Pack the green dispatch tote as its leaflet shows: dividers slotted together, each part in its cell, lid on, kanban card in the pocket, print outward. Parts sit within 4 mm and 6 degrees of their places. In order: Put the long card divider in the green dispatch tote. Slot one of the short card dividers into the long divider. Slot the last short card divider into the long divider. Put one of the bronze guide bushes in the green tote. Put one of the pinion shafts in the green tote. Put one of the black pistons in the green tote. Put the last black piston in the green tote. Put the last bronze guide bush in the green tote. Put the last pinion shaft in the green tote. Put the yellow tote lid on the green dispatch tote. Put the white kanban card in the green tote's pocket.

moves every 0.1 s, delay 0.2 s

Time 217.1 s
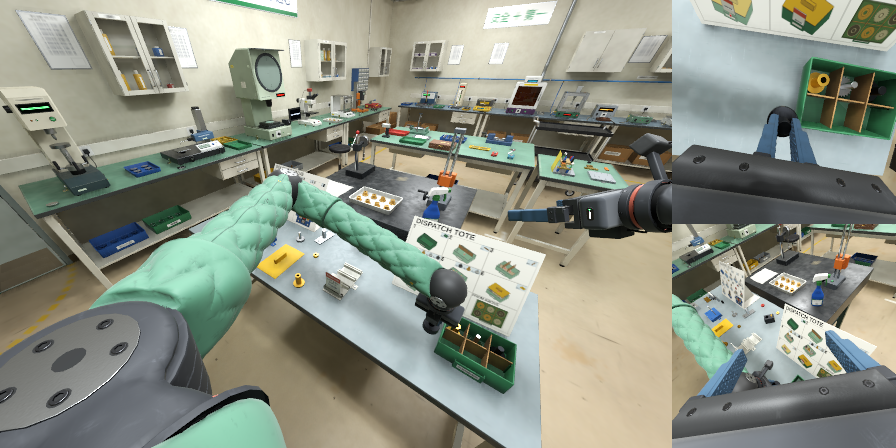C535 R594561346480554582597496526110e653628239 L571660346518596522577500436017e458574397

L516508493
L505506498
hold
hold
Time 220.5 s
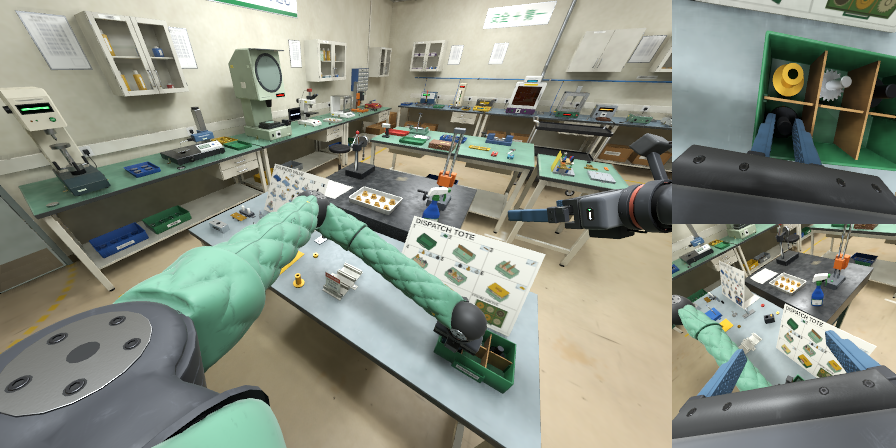C535 R594561346480554582597496526110e653628239 L585682341520595523577499436025e474588393

L482463508500499500500e482480507
L467474515500498500500e466482509
L454484522500498500500e452485509
L449494524500498500500e446493506
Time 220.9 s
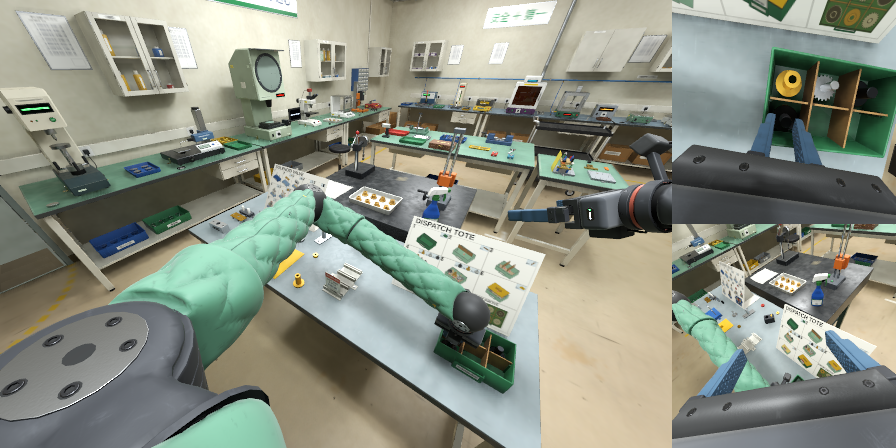C535 R594561346480554582597496526110e652628239 L580670343519595523577500436045e465581396

L448499525500497500500e444493504
L447500525500497500500e442494501
L447499525500497500500e441493498
L448499524500497501500e441493496
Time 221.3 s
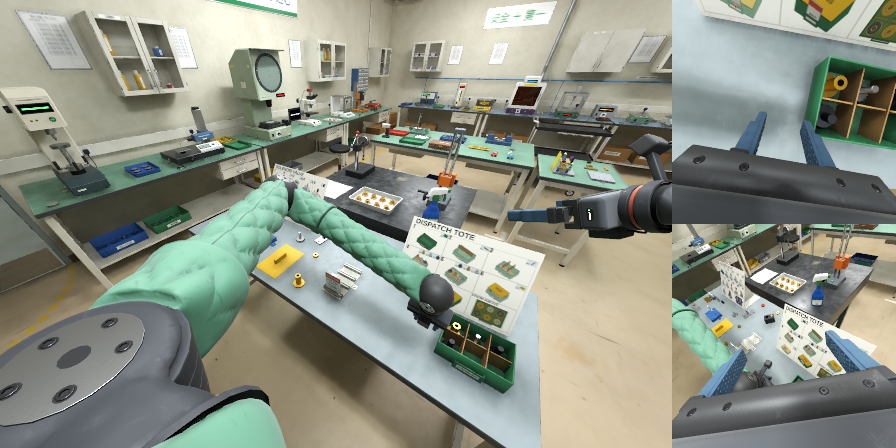C535 R594561346480554582597496526110e653628239 L563668352519595524579499439048e448578397

L447499525e442493492
L447499525500498501500e442493489
L448499525500497500500e443490487
L449499525501497500500
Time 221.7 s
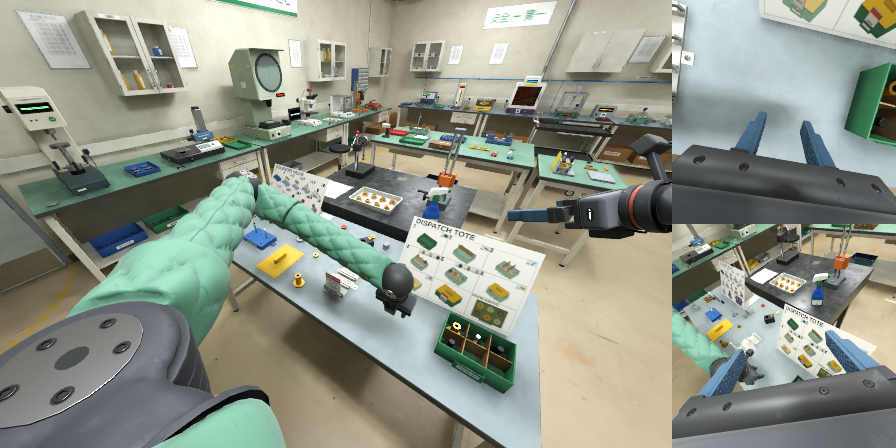C535 R594561346480554582597496526110e653628239 L538668364518595524581500442048e414573394

L449499525501497500500
L448498524500497500500e446492478
L449498524e447490476
L450499524500498501500e452493475
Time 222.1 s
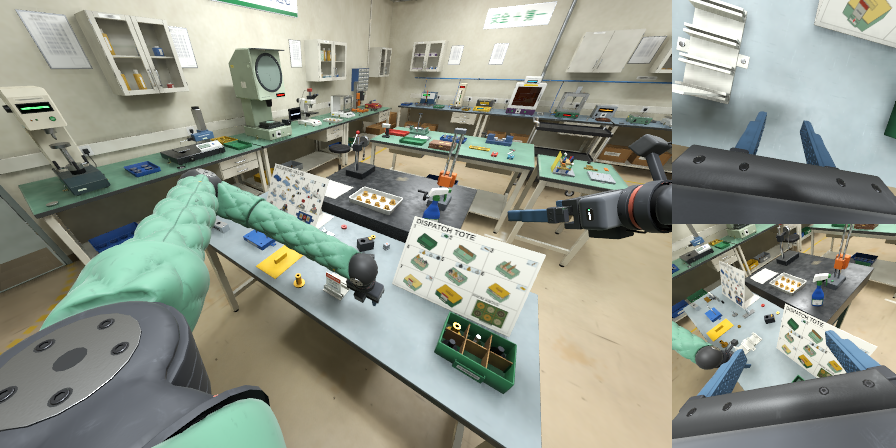C535 R595561346480554582597496526110e654628239 L516668375517595525584500446048e389569385

L448499524500497501500e454492473
L448499524500497500500
L449498525501497500500
L448499524501497500500
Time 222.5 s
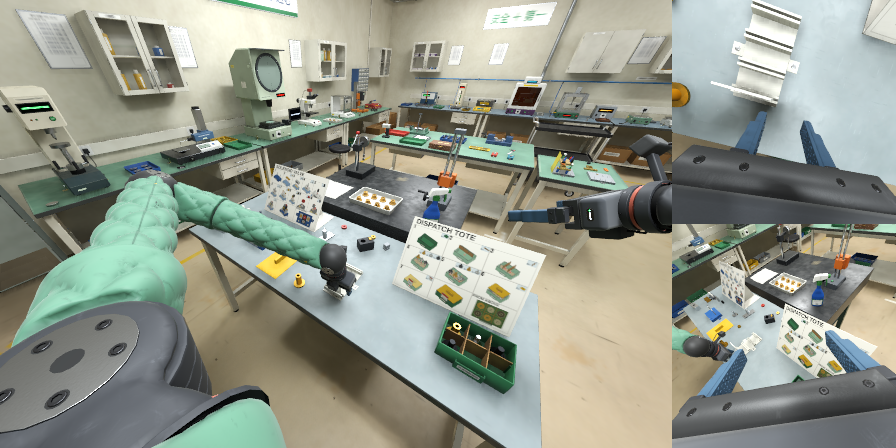C535 R595561346480554582597496526110e654628239 L495668385516595526586500449048e367566372

L449498523500497500500
L449498524
L451498524500498501500
L454498522501497501500
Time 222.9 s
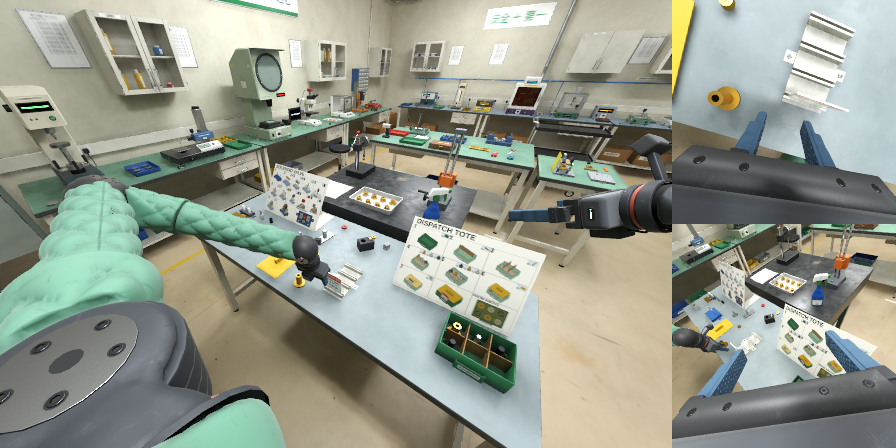C535 R595561346480554582597496526110e654628239 L473668396515595526588499452048e350564357

L462498518
L473498512
L486499506500499500500
hold
